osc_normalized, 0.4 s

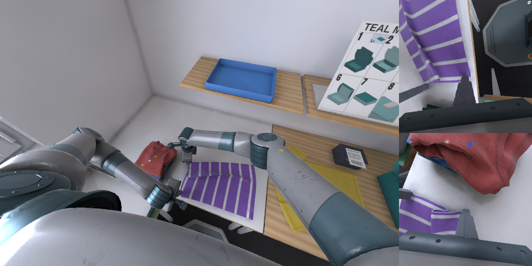R 482 214 799, -2 5 -100, 96 29 0, 0. L 305 194 797, 34 -6 -94, -94 2 -34, 0. Base. Head 18 52. Camera 126 26 1598, 58 19 -79, 31 -95 0

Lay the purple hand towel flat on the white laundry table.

[0.060, -0.002, -0.004, -0.002, 0.002, -0.050, 1.00, 0.000, 0.000, 0.000, 0.000, 0.000, 0.000, 1.00, 0.000, 0.000, 0.000, 0.000, 0.000]
